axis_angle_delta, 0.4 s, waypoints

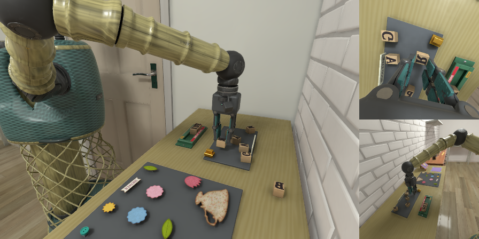R 824 -339 62, 0 1 -100, -94 35 1, 28. Base. Camera 739 -929 355, -10 92 -38, 99 11 -1

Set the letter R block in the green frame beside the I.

position: -2.1 1.3 1.8; rotation: -0.02 0.01 -1.00 32.2; gripper: 0.0
base: 0.0 0.0 0.0
